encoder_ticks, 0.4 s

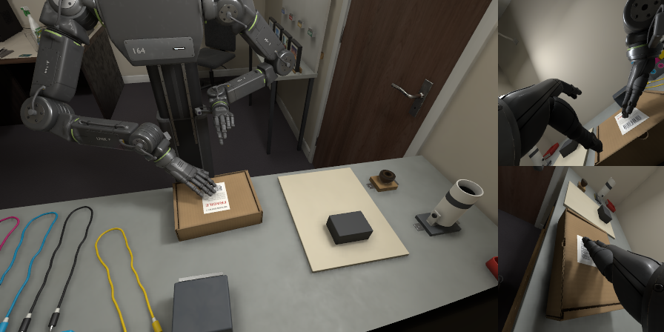R joints 36 27 -75 103 37 -53 8, 390 32 63, -1 -3 -100, 44 90 -3, 23, tips 46 87 63, 22 120 81, 5 125 90, -15 122 82, -34 103 71. L joints -24 47 -55 132 -88 -67 99, 304 150 169, 76 1 -65, -65 -2 -76, 81, tips 12 10 103, 20 -89 104, 5 -90 105, -8 -34 56, -18 -33 50. Torso joints 880. Base. Camera 948 114 650, -72 14 -68, 19 98 0
2455,2355,1198,3226,2465,1442,2137,23,46,87,63,22,120,81,5,125,90,-15,122,82,-34,103,71,1774,2580,1418,3550,1046,1281,3175,81,12,10,103,20,-89,104,5,-90,105,-8,-34,56,-18,-33,50,880,0,0,2048

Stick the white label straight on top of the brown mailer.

2417,2368,1187,3262,2415,1436,2165,25,46,88,63,22,120,81,3,129,86,-14,122,82,-34,103,72,1774,2580,1418,3549,1047,1281,3175,81,12,11,104,20,-89,105,5,-90,105,-8,-34,56,-18,-33,50,880,0,0,2048
